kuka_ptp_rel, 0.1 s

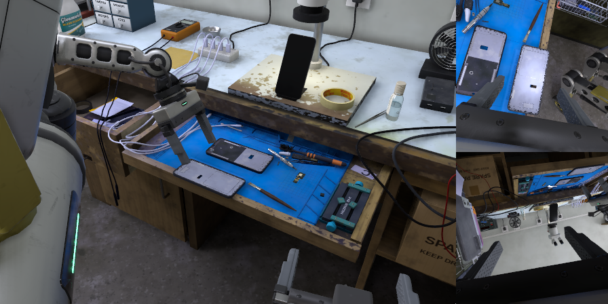R joints 23 36 -18 140 -117 61 0, 389 -49 234, 49 82 -29, -86 51 0, 110. L joints 76 114 -92 116 -64 57 -53, 294 428 84, 32 -40 -86, -70 -71 7, 94. Torso joints 259. Camera 205 -268 604, 18 78 -61, 97 -23 -1

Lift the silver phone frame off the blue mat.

L: PTP_REL {A1 -0.85, A2 -1.44, A3 -1.79, A4 -0.29, A5 -0.70, A6 -2.75, A7 -0.07}
